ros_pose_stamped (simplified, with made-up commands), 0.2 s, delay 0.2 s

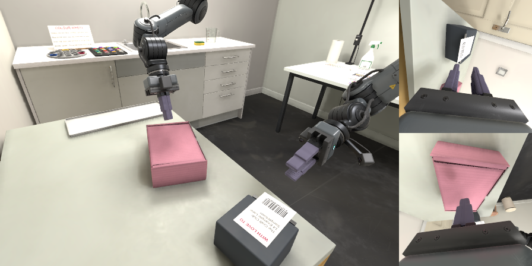R 397 -71 132, 7 50 -87, -100 4 -5, 0. L 278 301 126, 92 -1 -38, 38 8 92, 30. Base. Camera 681 485 441, -51 -69 -51, -82 58 4
right_pose: {position: {x: 0.3973, y: -0.0710, z: 0.1318}, orientation: {x: -0.674, y: 0.692, z: 0.160, w: 0.204}}
right_gripper: {position: 0.0000}
left_pose: {position: {x: 0.2776, y: 0.3007, z: 0.1260}, orientation: {x: 0.565, y: 0.609, z: 0.375, w: 0.411}}
left_gripper: {position: 0.0300}
base: {forward: 0.0000, left: 0.0000, turn_left: 0.000}

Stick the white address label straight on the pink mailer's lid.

right_pose: {position: {x: 0.3975, y: -0.0715, z: 0.1319}, orientation: {x: -0.674, y: 0.692, z: 0.160, w: 0.204}}
right_gripper: {position: 0.0006}
left_pose: {position: {x: 0.3028, y: 0.3167, z: 0.0815}, orientation: {x: 0.498, y: 0.569, z: 0.492, w: 0.431}}
base: {forward: 0.0003, left: 0.0002, turn_left: 0.000}
